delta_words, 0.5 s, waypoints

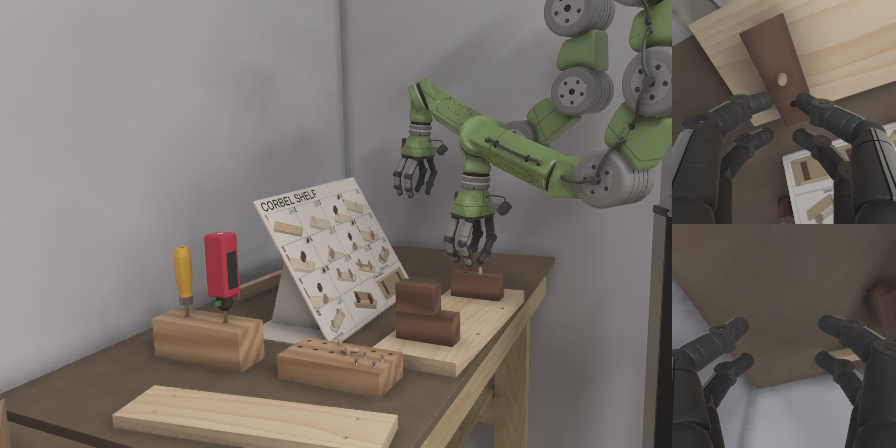R 204 215 1697, -10 99 10, -71 0 -71, 58, tips 18 -37 147, 18 37 147, -18 37 147, -18 -37 146. L 272 313 1311, -7 99 8, -80 0 -60, 17, tips 18 17 147, 18 -16 146, -18 -17 147, -18 16 147. Base. Camera 420, -1 17 98, 100 4 0

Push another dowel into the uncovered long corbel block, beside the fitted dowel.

R right 0 close 1t500501500i500500500m500501500r500501500 L left 18 up 38 near 16 tipaway 1 ccw 9 tipright 1 open 1t500500500i500500500m500500500r500500500 B500500500
